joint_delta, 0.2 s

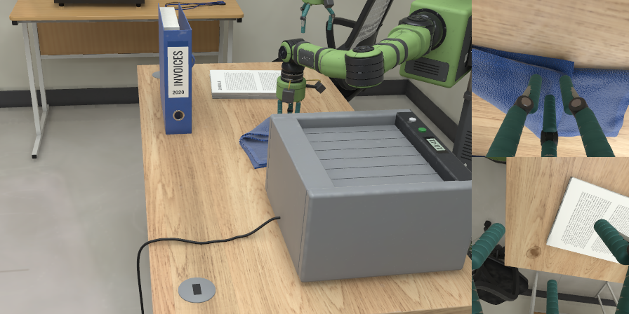R joints 118 1 -106 73 -58 85 -114, 474 54 225, 0 0 -100, 0 100 0, 102. L joints 89 94 -99 122 85 -81 112, 331 410 46, 0 0 -100, -99 12 0, 25. Torso joints 598. Camera -484 1851 839, 50 -72 -48, -81 -58 4

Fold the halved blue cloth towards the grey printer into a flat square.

R500500500500500500500501 L475490479492478541512500
